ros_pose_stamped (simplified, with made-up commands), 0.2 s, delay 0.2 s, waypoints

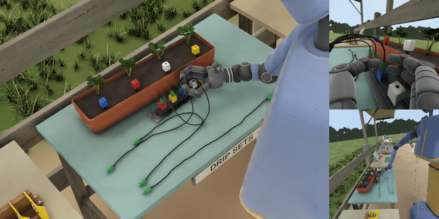R 726 -386 80, 72 69 0, 69 -72 1, 16, tips 0 -21 158, 15 18 159, -15 18 159. Base. Camera -219 844 1622, 44 -52 -73, -82 -56 -10
pose: {position: {x: 0.7259, y: -0.3864, z: 0.0798}, orientation: {x: -0.653, y: -0.268, z: -0.659, w: 0.260}}
gripper: {position: 0.0161}
thumb: {thumb_x: 0.0000, thumb_y: -0.0207, thumb_z: 0.1579}
index: {index_x: 0.0152, index_y: 0.0175, index_z: 0.1594}
middle: {middle_x: -0.0152, middle_y: 0.0185, middle_z: 0.1590}
base: {forward: 0.0000, left: 0.0000, turn_left: 0.000}

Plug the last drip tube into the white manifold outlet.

pose: {position: {x: 0.7221, y: -0.3914, z: 0.0798}, orientation: {x: -0.653, y: -0.268, z: -0.659, w: 0.261}}
gripper: {position: 0.0250}
thumb: {thumb_x: 0.0000, thumb_y: -0.0247, thumb_z: 0.1589}
index: {index_x: 0.0152, index_y: 0.0235, index_z: 0.1604}
middle: {middle_x: -0.0152, middle_y: 0.0240, middle_z: 0.1596}
base: {forward: 0.0001, left: 0.0000, turn_left: 0.000}
